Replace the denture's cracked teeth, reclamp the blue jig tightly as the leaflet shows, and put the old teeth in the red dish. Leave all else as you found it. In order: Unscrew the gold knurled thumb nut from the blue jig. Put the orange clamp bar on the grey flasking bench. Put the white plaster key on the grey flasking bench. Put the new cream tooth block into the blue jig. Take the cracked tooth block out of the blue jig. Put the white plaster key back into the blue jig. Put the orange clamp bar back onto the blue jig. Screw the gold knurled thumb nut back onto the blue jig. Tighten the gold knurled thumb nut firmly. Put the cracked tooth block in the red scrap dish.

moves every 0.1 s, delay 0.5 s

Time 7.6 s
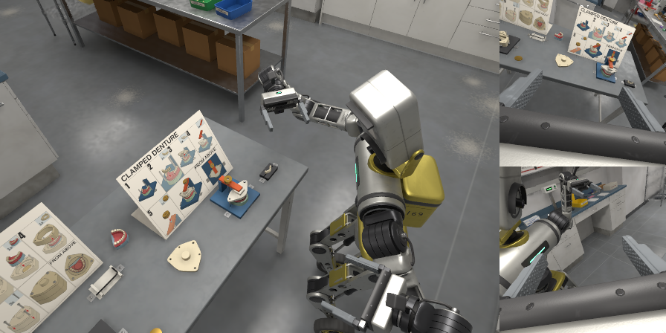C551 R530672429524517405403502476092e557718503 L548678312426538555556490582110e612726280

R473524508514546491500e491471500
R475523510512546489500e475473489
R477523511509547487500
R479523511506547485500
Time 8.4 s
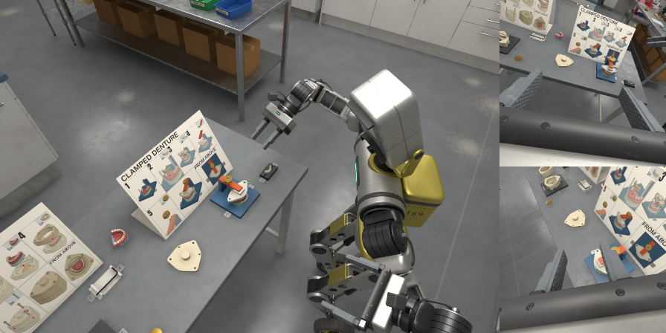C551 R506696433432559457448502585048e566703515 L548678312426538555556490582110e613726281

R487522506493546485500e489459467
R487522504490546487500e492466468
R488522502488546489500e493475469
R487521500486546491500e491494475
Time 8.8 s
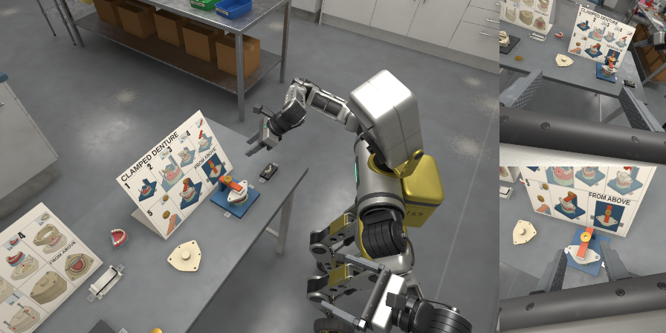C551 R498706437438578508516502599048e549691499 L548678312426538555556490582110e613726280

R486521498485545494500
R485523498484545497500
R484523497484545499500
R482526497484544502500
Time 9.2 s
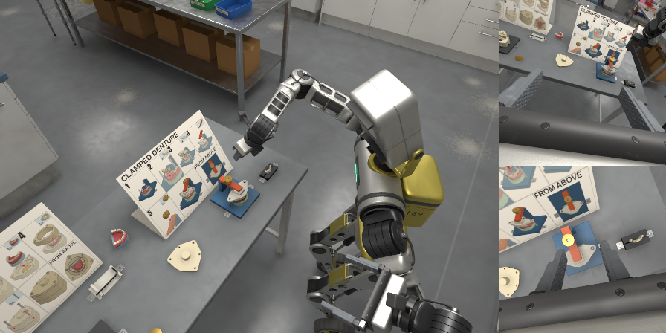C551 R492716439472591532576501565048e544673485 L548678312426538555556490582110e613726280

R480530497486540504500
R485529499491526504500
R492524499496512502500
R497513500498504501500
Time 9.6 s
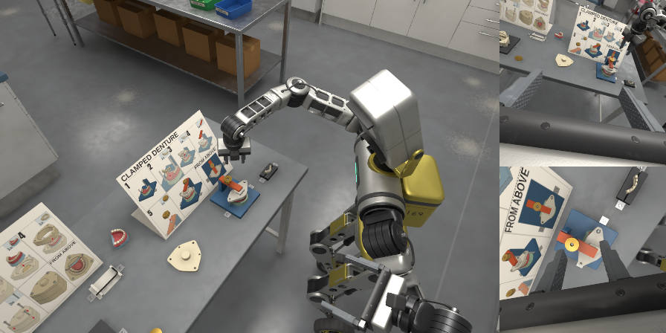C551 R486726438499598518600501500048e540675476 L548678312426538555556490582110e613726281

R499504500
hold
hold
R501511497
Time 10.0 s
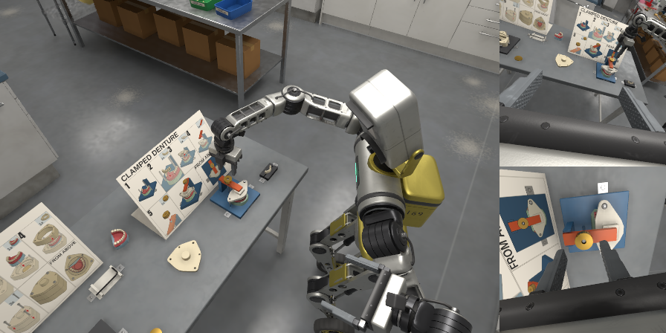C551 R479738437501600501588500452048e538684477 L548678312426538555556490582110e613726281

R502523496501500500500
R501524497
R500517499
R500510500
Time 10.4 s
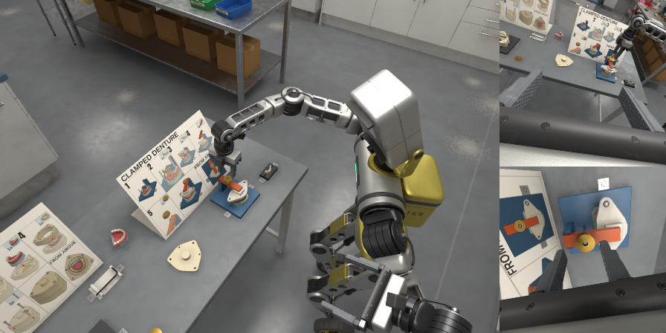C551 R478740437500600500587500451048e538686478 L548678312426538555556490582110e613726281

R500505500
hold
hold
R501500500500500500460
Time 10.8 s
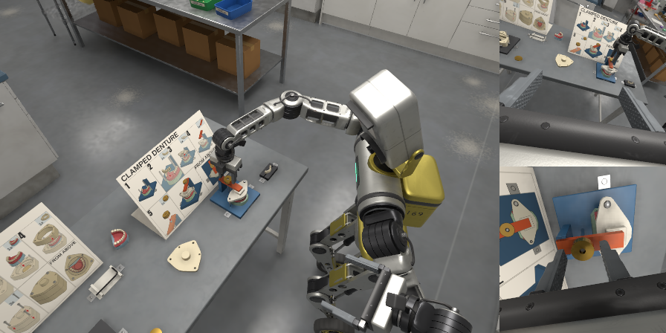C551 R479748436500600500587500451048e538690477 L548678312426538555556490582110e613726281

R500500500500500500460
R500500500500500500469
hold
hold
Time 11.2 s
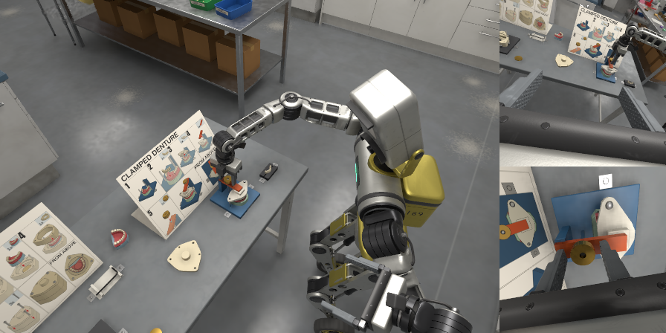C551 R479750436500600500587500451048e537691477 L548678312426538555556490582110e613726281

hold
R500500500500475500500
R500500500500450500500
R500500500500441500500
R500500500500441500500
R500500500500441500500
R500500500500441500500
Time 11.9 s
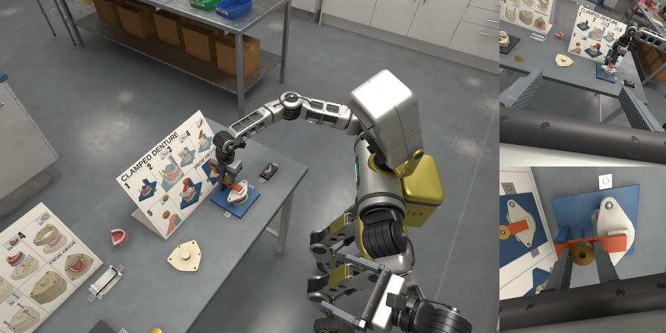C551 R479750436500600500587500451031e537691477 L548678312426538555556490582110e613726281

R499500500500441500500
R499500500500441500500
R499500500500441500500
R499500500500441500500
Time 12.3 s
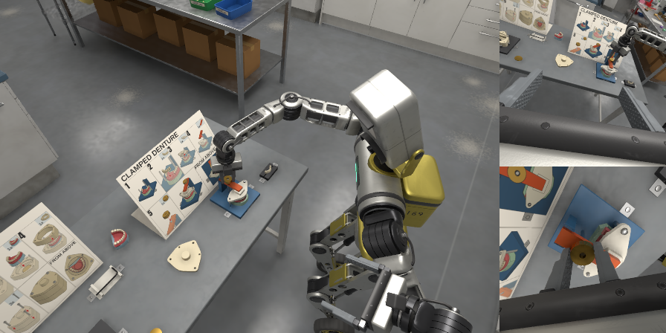C551 R479750436500600500595500530031e538692477 L548678312426538555556490582110e613726281

R499500500501441500500
R499500499501441500500
R499500499500440500500
R499500499500440500500
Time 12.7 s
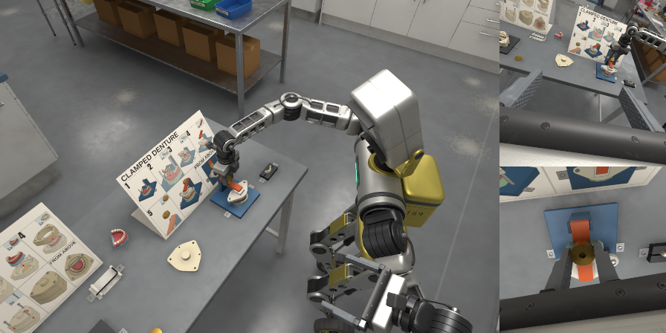C551 R479750436500600500536500593031e538693478 L548678312426538555556490582110e613726281

R499500499500441500500
R499500499500441500500
R499500499500441500500
R500500499500441500500
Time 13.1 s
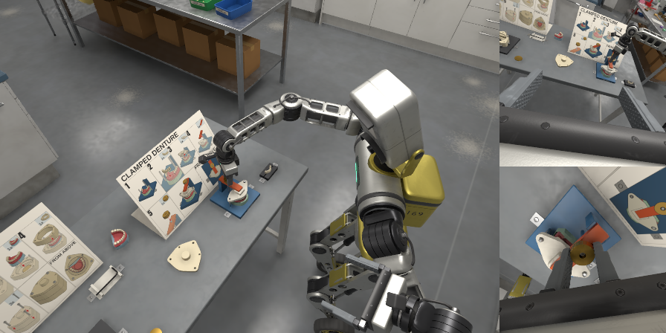C551 R479750436500600500450500586031e538693478 L548678312426538555556490582110e613726281

R500499499500441500500
R500499499500440500500
R500499499500440500500
R500499499500441500500
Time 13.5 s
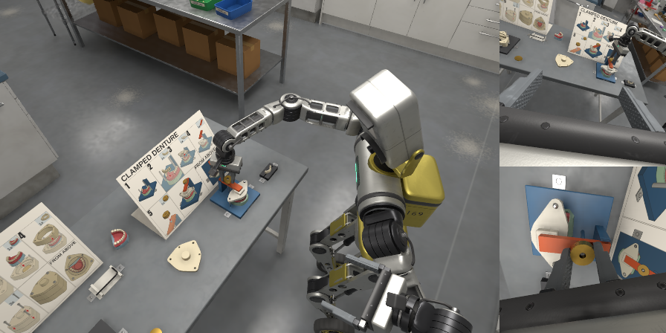C551 R479750436500600500401500514031e538694478 L548678312426538555556490582110e613726281

R500499499500441500500
R500499499500445500500
R501500499500466500500
R501500499500488500500
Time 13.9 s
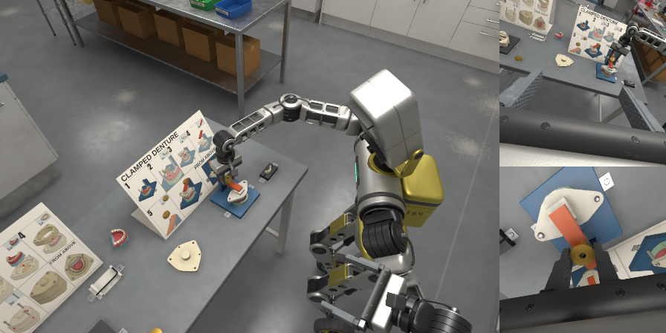C551 R479750436500600500428500431031e538694478 L548678312426538555556490582110e613726281

hold
hold
R501500500500525500510
R501500500500550500500
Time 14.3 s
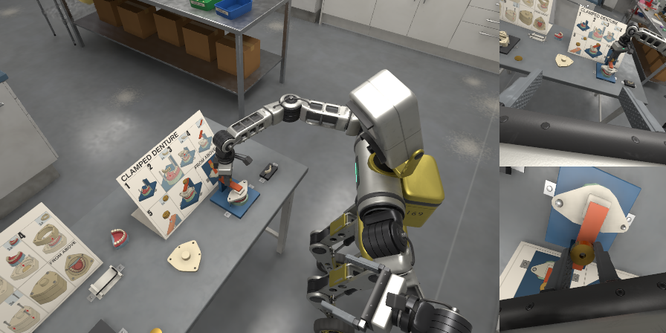C551 R479750436500600500507500400031e537694478 L548678312426538555556490582110e613726281

R500500500500559500500
R499500500500560500500
R500500500500559500500
R501500500500559500500e500496500
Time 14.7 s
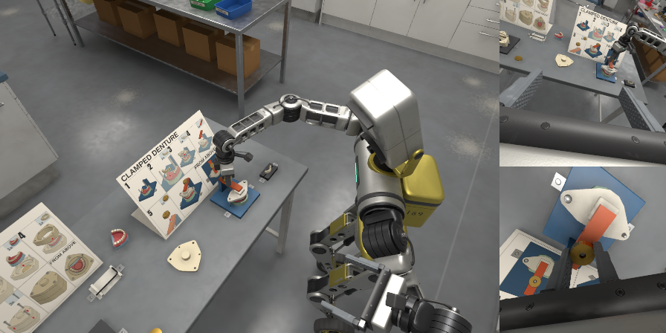C551 R479750436500600500517500402031e538694478 L548678312426538555556490582110e613726281

R500500501500559500500
R500500500500559500500
R500500500500559500500
R500500500500559500500
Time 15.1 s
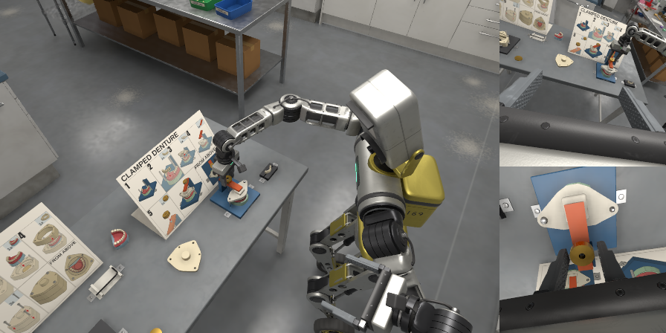C551 R479750436500600500440500420041e537694477 L548678312426538555556490582110e613726281

R500500500500559501500
R500500500500559501500
R500500500500559500500
R500500500500559500500
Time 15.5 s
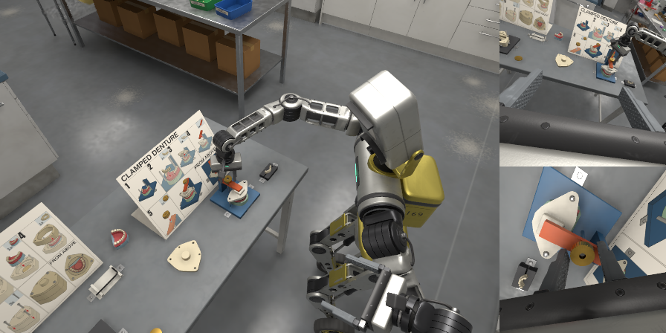C551 R479750436500600500400500497041e537693477 L548678312426538555556490582110e612726280

R500500500500559500500
R500500500500559500500
R500500500500559500500
R500500500500559500500
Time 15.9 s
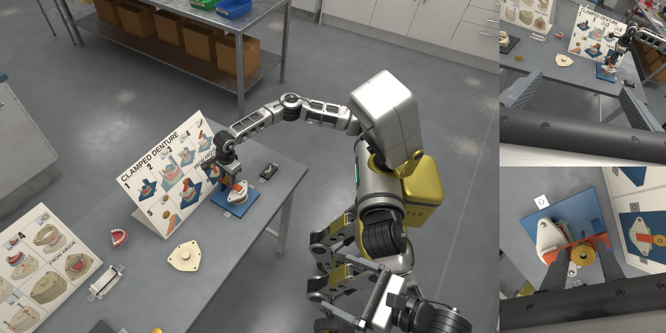C551 R479750436499600500436499576041e538693478 L548678312426538555556490582110e612726280

R500500500500559500500
R500500500500559500500
R500500500500559500500
R500500500500559500500
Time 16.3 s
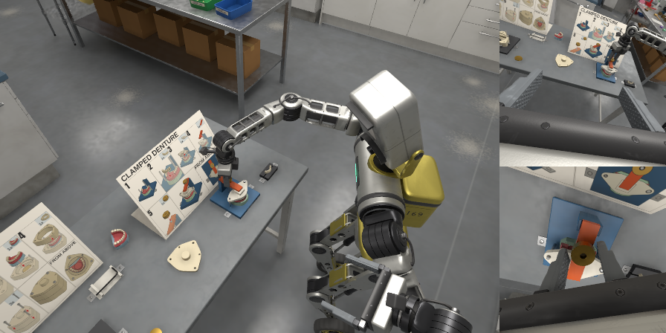C551 R479750436500600500520500598041e537693477 L548678312426538555556490582110e612726280

R500500500500559500500e501494500
R500499500500555500460
R500499500500534500500
R500500500500512500500
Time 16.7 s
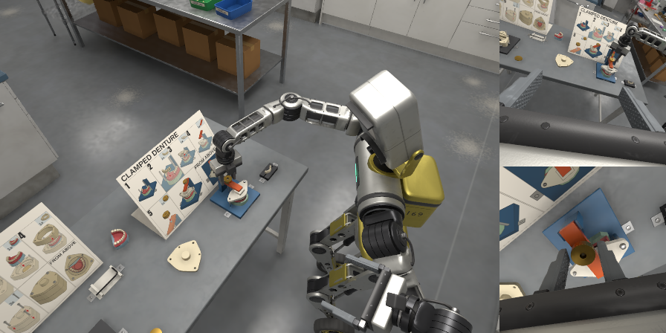C551 R479750436500600500589500546041e537692477 L548678312426538555556490582110e612726280

hold
R500500500500496500500
R500500500500475500500
R500500500500452500500
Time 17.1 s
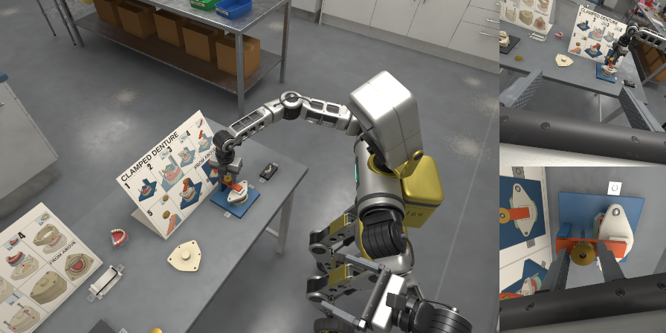C551 R479750436500600500592500461029e538691477 L548678312426538555556490582110e612726280

R500500500500443500500
R500500500500441500500
R500500500500441500500
R500500500500441500500
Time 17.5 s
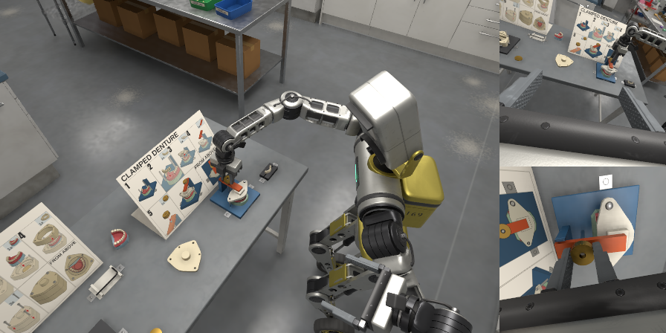C551 R479750436500600500588500453029e538691477 L548678312426538555556490582110e612726280

R499500500500441500500
R499500500500441500500
R499500500500441500500
R499500500500441500500
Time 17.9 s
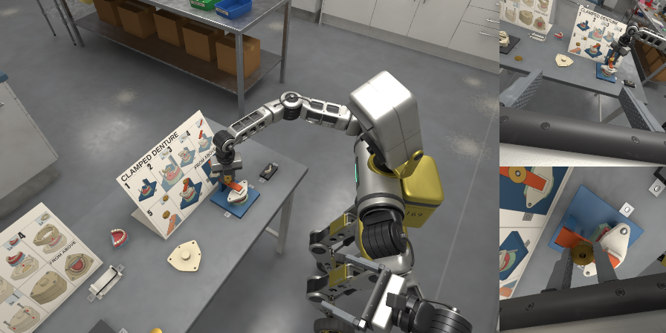C551 R479750436500600500595500531029e538691477 L548678312426538555556490582110e612726280

R499500500500441500500
R499500499500441500500
R499500499500441500500
R499500499500440500500
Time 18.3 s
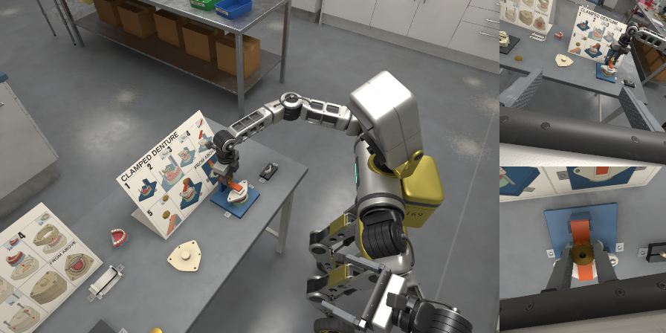C551 R479750436500600500536500593029e538692477 L548678312426538555556490582110e612726280

R499500499500440500500
R499500499500441500500
R500500499500441500500
R500500499500441500500
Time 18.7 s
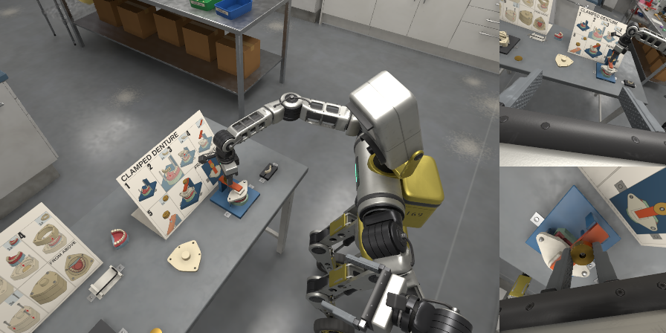C551 R479750436500600500449500586029e538693478 L548678312426538555556490582110e612726280

R500500499500441500500
R500500499500441500500
R500500499501441500500
R500500499500441500500
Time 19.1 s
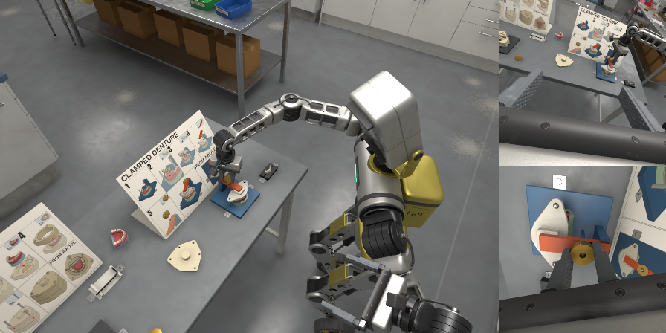C551 R479750436500600500401500513029e538694478 L548678312426538555556490582110e612726280

R500500499500440500500
R500500499500444500500
R500500499500466500500
R500500499500488500500
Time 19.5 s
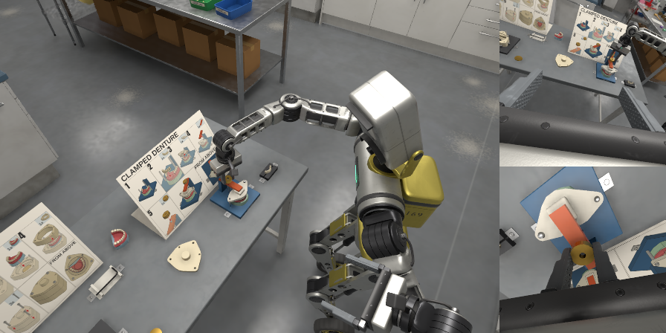C551 R479750436500600500428500431029e538694478 L548678312426538555556490582110e612726280

hold
hold
R500500500500525500512
R500500500500550500500
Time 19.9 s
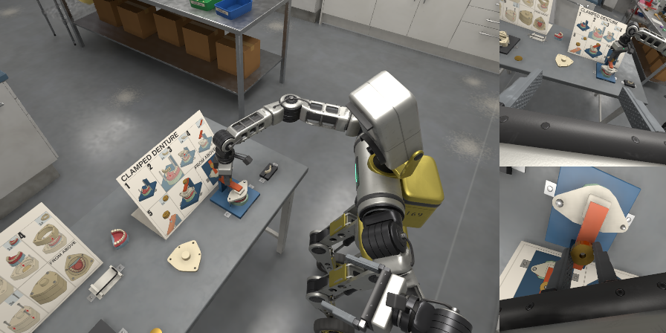C551 R479750436500600500507500400029e538694478 L548678312426538555556490582110e612726280

R500500500500559500500e500494500
R500500500500559500500
R500500500500559500500
R500500500500559500500
